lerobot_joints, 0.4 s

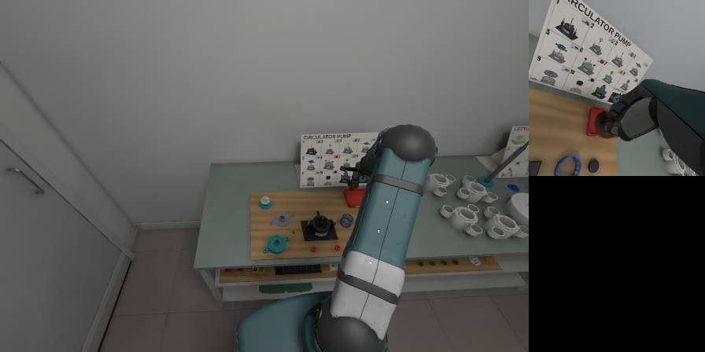R joints 35 49 92 2 0, 594 -358 1000, -1 0 -100, 82 -58 -1, 7, tips 16 33 124, 24 55 126, 6 55 125. Torso joints 787. Camera 19 158 1739, 67 -12 -73, -18 -98 0
{"j1.pos": 35.2, "j2.pos": 49.3, "j3.pos": 92.4, "j4.pos": 1.8, "j5.pos": -0.1, "grip.pos": 7, "thumb_x.pos": 15.6, "thumb_y.pos": 33.4, "thumb_z.pos": 124.4, "index_x.pos": 24.1, "index_y.pos": 55.0, "index_z.pos": 126.1, "middle_x.pos": 6.1, "middle_y.pos": 55.1, "middle_z.pos": 125.1, "t1.pos": 787.4}

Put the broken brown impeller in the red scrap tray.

{"j1.pos": 38.3, "j2.pos": 64.4, "j3.pos": 68.9, "j4.pos": 9.8, "j5.pos": -0.1, "grip.pos": 0, "thumb_x.pos": 16.8, "thumb_y.pos": 42.8, "thumb_z.pos": 122.0, "index_x.pos": 23.3, "index_y.pos": 49.2, "index_z.pos": 123.8, "middle_x.pos": 6.0, "middle_y.pos": 51.9, "middle_z.pos": 123.8, "t1.pos": 787.4}
